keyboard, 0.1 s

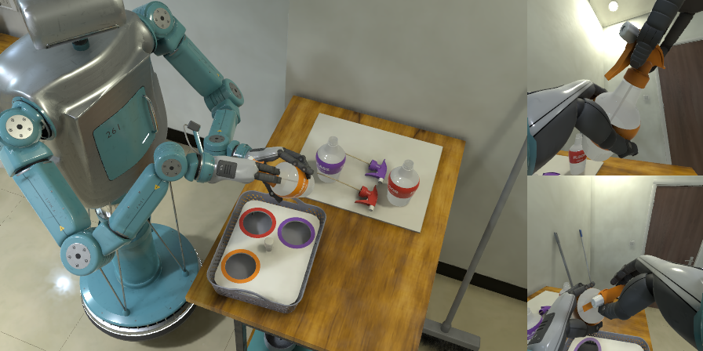R 4 982 826, 55 70 45, 81 -33 -48, 45, tips 18 18 125, 21 77 126, 4 78 126. L 75 1065 859, 65 40 -65, -68 70 -24, 83, tips 15 5 123, 21 -102 125, 5 -84 127. Base. Camera 2151, 0 77 64, 100 0 0

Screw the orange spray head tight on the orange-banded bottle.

R> i5 e7 j4 x2 L> d1 k2 q3 l1 x15
